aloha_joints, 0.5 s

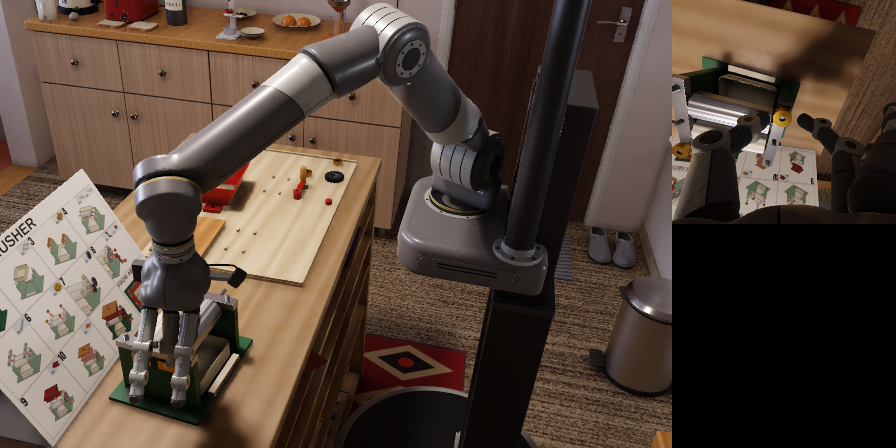R joints -62 39 -13 79 -12 73 -71, 439 516 148, 0 0 -100, -15 99 0, 37, tips 0 -32 176, 30 124 157, 0 29 178, -30 125 156. Torso joints 797. Base. Camera 37 1229 877, 19 -82 -53, -97 -25 4
[-1.082, 0.689, -0.220, 1.379, -0.204, 1.282, -1.237, 0.24, 0.000, -0.032, 0.176, 0.030, 0.124, 0.157, 0.000, 0.029, 0.178, -0.030, 0.125, 0.156, 0.797, 0.000, 0.000, 0.000]

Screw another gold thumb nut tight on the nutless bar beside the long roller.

[-0.948, 0.681, -0.011, 1.388, -0.344, 1.258, -2.069, 0.25, 0.000, -0.032, 0.176, 0.030, 0.124, 0.157, 0.000, 0.029, 0.178, -0.030, 0.125, 0.156, 0.797, 0.000, 0.000, 0.000]
